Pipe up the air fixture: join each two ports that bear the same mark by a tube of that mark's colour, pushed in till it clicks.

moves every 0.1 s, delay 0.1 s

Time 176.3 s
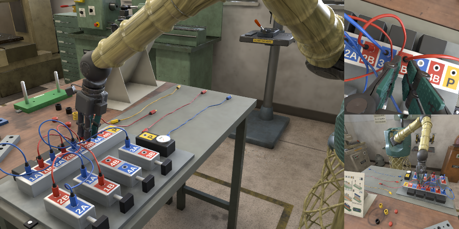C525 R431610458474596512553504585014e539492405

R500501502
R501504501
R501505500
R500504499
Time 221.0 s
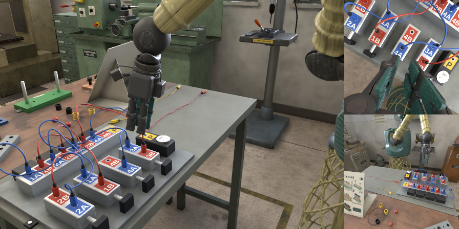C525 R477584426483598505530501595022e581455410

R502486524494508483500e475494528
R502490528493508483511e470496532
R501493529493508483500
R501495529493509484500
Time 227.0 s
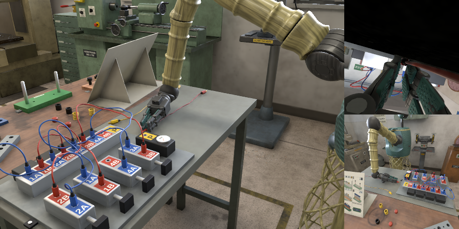C525 R474630508463526411592500462014e522500537

R498494502504500499500e499488485
R496483501507498497500
R496478497511496496500
R499479494515494495500
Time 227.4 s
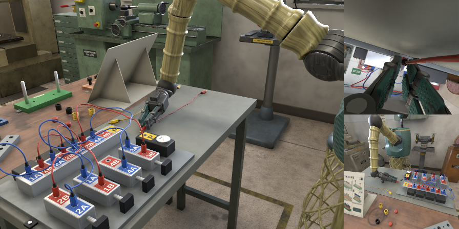C525 R472626509465534412593500463014e522495531

R501482492517493494500
R501483491517493494500
R501485491517493495500
R500486492518492495500e494491447
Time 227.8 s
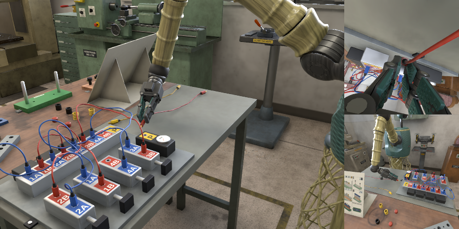C525 R471619508477557421596500472014e523480509

R499488493518492495500e493497447
R498489495517492496500e495500451
R498490498517492497500
R496491500516491497500
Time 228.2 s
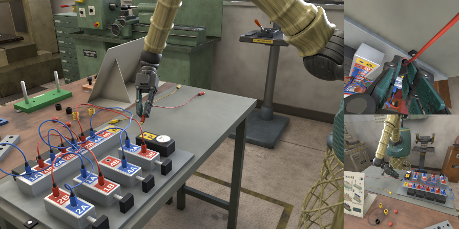C525 R471613504490577437599499484014e524474483

R494493501516490497500
R493494502516490497500
R496490499516490499500
R498487497515489500500e506505454
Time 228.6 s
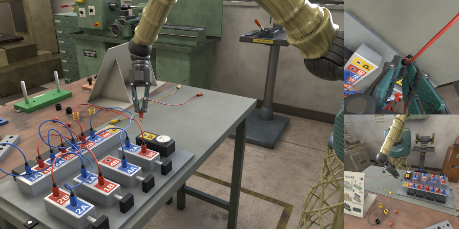C525 R469609505502590457600497498014e524475463

R499488497515488501500
R496491498515487501500
R491495503514487502500
R488501507513486502500
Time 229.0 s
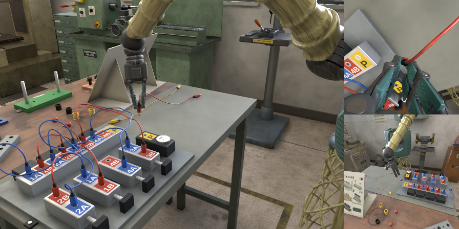C525 R468604503506597476599497514014e527477444

R488503506512485502500
R488503501511485503500
R488503496511485504500e502510478
R486504492510484505500e504510475
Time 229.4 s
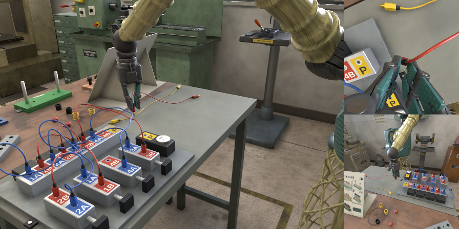C525 R461606505505600498593496537014e528481435

R484505486509484505500
R484504481508484505500
R484502477508483505500
R484502474507483506500
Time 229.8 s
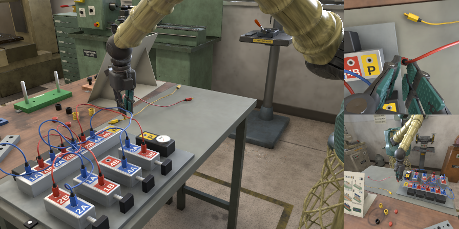C525 R454608499497599511581496559014e530485425

R484502473506483506500
R485502473505483506500e511498487
R484501472504484506500e510498488
R483501471504486505500
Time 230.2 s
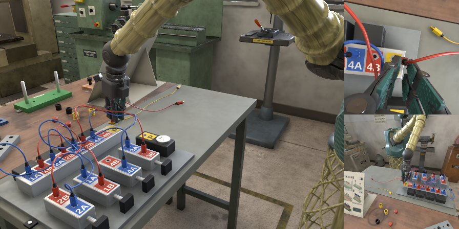C525 R447609487485597518563495577014e535485418

R484500473502491503500
R487501477
R492500487
hold
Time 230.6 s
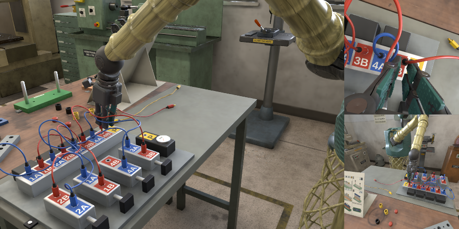C525 R440609476479596519555495584014e537486413

hold
hold
hold
hold
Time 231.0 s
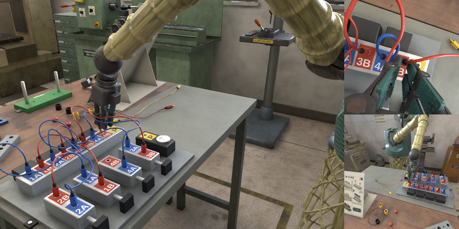C525 R440609476479596519555496583014e537486413

R500501500
R499501502
R499501502
hold
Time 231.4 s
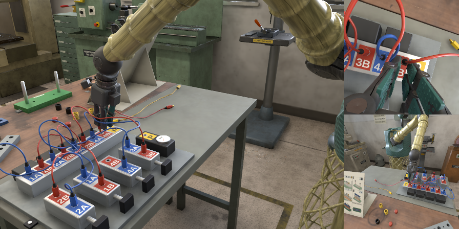C525 R440610477479596519555496583014e536487413

R500500500
hold
hold
hold
hold
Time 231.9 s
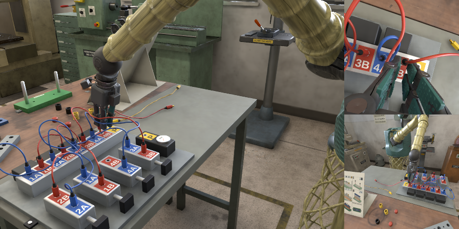C525 R440610477479596519555496583014e536487413

hold
hold
hold
hold
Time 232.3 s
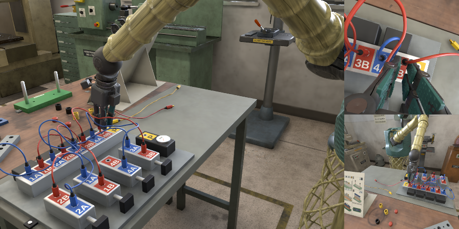C525 R440610477479596519555496583014e536487414

R501499499
R502499498
R503499497
R503500497
R502502498
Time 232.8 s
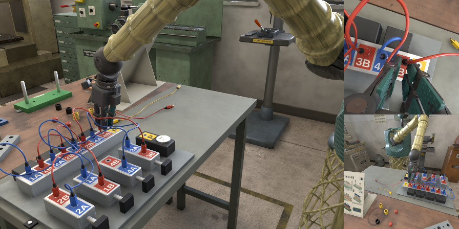C525 R440610476479596519555496583014e537486413

R501504499
R500505500
R500504500
R500504500
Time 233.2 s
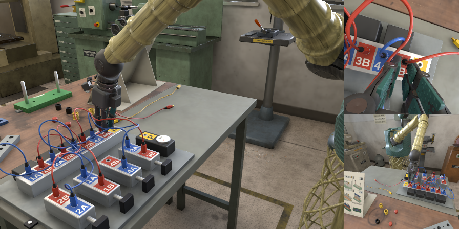C525 R441611476479596519555496583014e536487413

hold
R500503500
hold
R500504500
R500507500
R500511500
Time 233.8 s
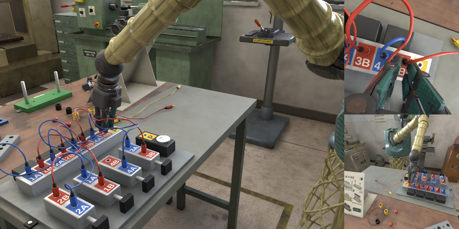C525 R441611476479596519555496583014e536487413

R500514500e494509499
R500516500e493509500
R500519500
R499522501
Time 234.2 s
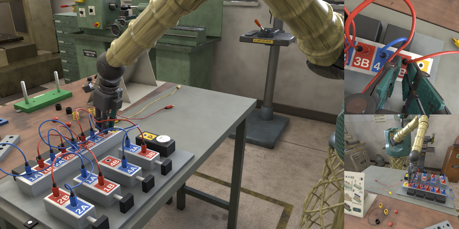C525 R441613476477595520555496583014e536488412

R499522501
R499517501
R500513500
R500508500
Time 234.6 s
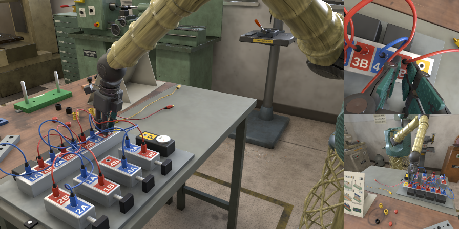C525 R441614476476595520555496583014e536489412

R500504500
R500500500
R500498500
hold
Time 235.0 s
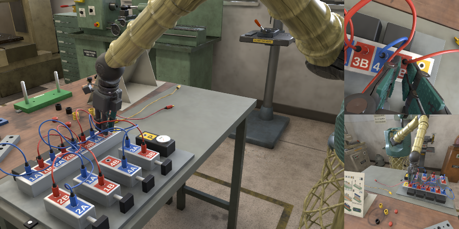C525 R441614476479596519555496583014e536488413

hold
R501498500500500500510
R501498500500500500507
hold
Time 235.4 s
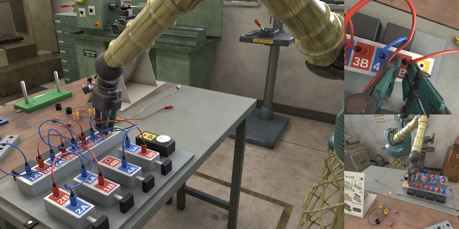C525 R441614476479596518555496583022e535488413

hold
R501494499
R504483497
R508471495e517488490
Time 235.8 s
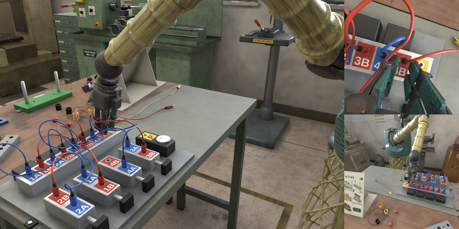C525 R441612475479596518555496583022e536487413

R510462493
R511465497500499499500
R513477507498497496500
R514488517496495493500
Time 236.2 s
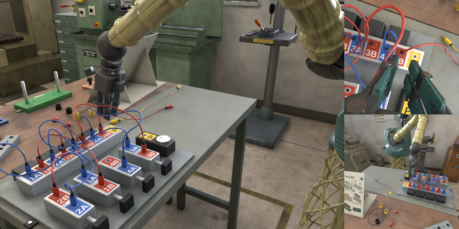C525 R445597474480596518554496584022e544480410

R516494526494492490500
R518497530493490487500e486484543
R518499531493489486500e483490542
R516500531493489486510e482495540
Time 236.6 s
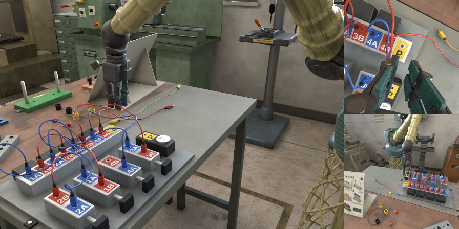C525 R453595486494600507542496591022e542472424

R516501532494490486500
R517502533495490485500
R516502532495489485500
R515503532496489485500
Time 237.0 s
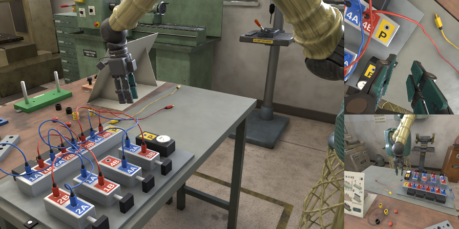C525 R460596500516599499526497597032e534471441

R515503531497490485500e481513524
R515503531498490485500e481516520
R514503530498489485500e481517519
R515504530499489485500
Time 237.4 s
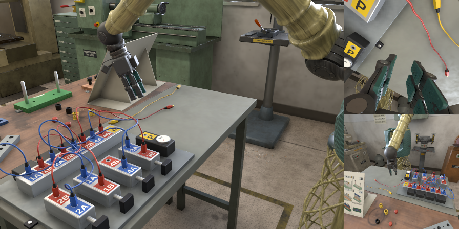C525 R466597514538593499509498600032e526475453

R515504530499489485500
R514504530500489485500
R514505530501490485500
R514505529502490484500
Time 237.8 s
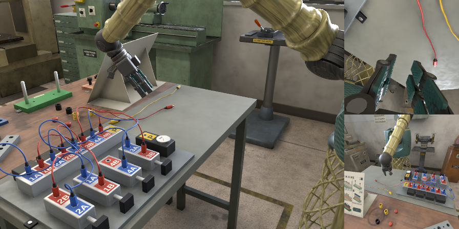C525 R473599527558582506492499600032e518483461

R514505528502489484500e484527502
R514505528503489485500e485527499
R514505528503489486500e486526498
R514507527504489485500e486527497
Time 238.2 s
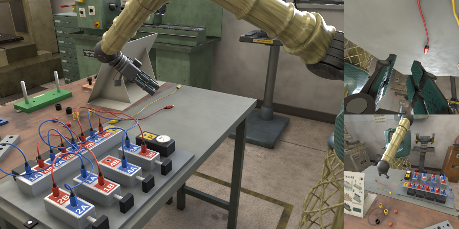C525 R478601540573566518476499597032e511494463

R514509527505489485500e487529495
R513510526505489486500e488530493
R514512525506489486500
R513515523506489487500
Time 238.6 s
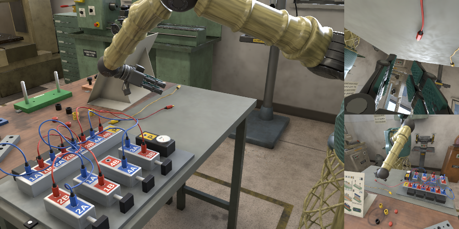C525 R484605552582546535461500592032e506506462

R511520519506490488500
R507524512505492490500
R503526504504495494500
R501519500502497498500
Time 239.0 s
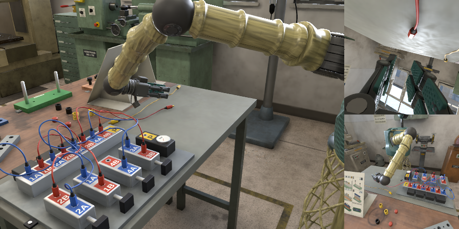C525 R488615559583529548449501586032e501522458

R501508499
R502500499500500500500
hold
R500499500
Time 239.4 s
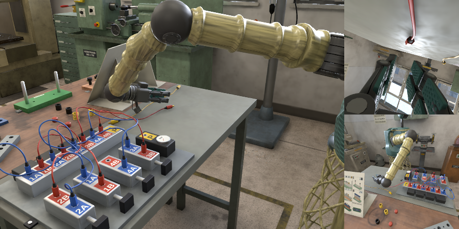C525 R488619559582527550448500585032e500527457

R501503501500500500490
R505509503500499501500
R507514504
R506516503
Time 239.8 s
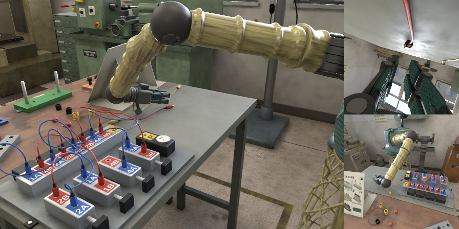C525 R489621560582528550447500585022e499528458

R504516502500499500500
R502515501
R501510500
R501505500
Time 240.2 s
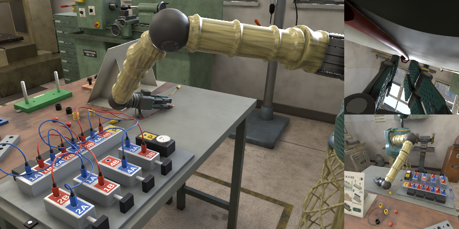C525 R490628561581528551447500585022e498533458

R501502499
hold
hold
R501501499499500500478
hold
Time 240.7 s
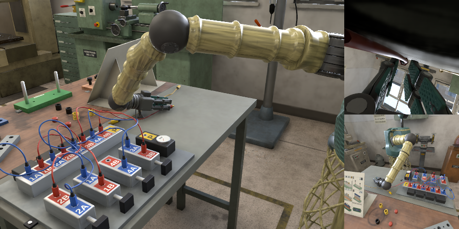C525 R490629561581527551447500585022e498534459

hold
R501501499
hold
hold
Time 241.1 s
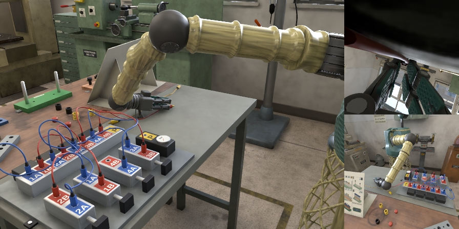C525 R490629561581528552446500584015e498534459

R501489499
R501474499499501502500
R502459499498501505500
R503450497496502508500e514449497
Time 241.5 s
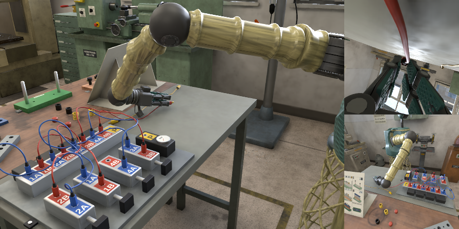C525 R490622561581530551447500585014e499529458

R501448489494502510500
R498452481493502512500
R496457472493503513500
R494462464492503513500
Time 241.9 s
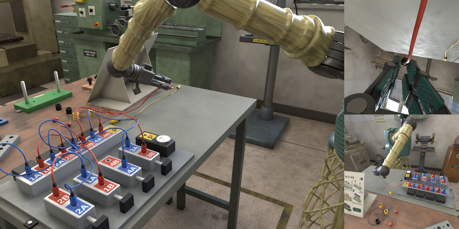C525 R490601555575548545449499586014e507504457

R492468457492503513500
R491473452492504514500
R491477450493504514500e532462486
R490480449493503514500e533465485
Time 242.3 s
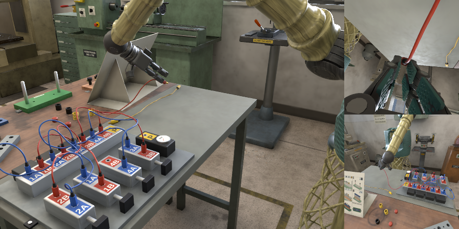C525 R486588536565568535454499589014e522481453

R490483447492503515500e533467488
R489484447492504515500
R489487447493504515500
R489489446493503515500
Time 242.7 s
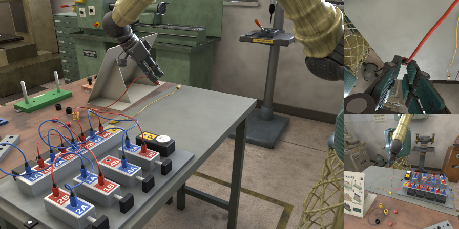C525 R482580514549584524458499591014e536466446

R488491445493503515500
R488493445493503515500e529482487
R487495445493503516500e528485486
R485497444493503516500e526487487
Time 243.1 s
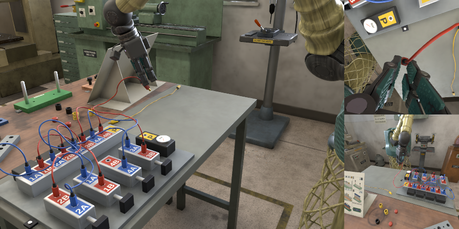C525 R477577490530595514462498592014e550457441

R484498445494503516500
R483501446494503515500
R481504447494503515500
R480508448494503516500e513498488
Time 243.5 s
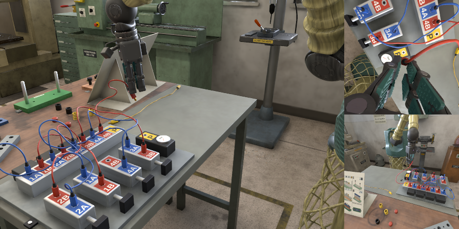C525 R469576467507600505466498594014e560452435

R479513450494503516500e508501487
R480519452495503515500
R482530459495502514500
R486540468496502513500
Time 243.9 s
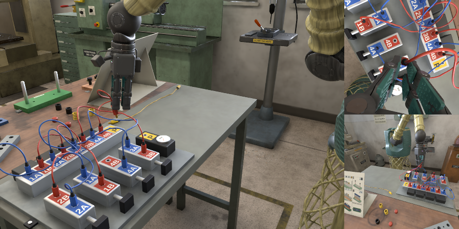C525 R460582446485599498471498596014e564453429

R491546479497502510500
R495546487498501506500
R498541493
R498531496e479513505
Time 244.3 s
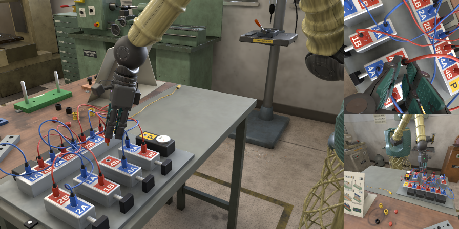C525 R457601438473596495473497596014e556457431

R499517498e488508501
Re496503500
hold
hold
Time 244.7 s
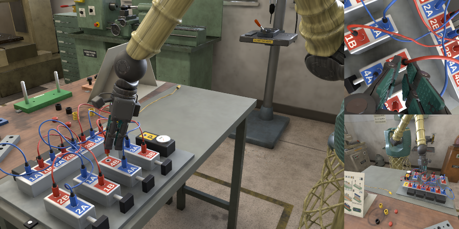C525 R456607437473596495473498596014e550460432

hold
R500503500
R500505501
R499506501
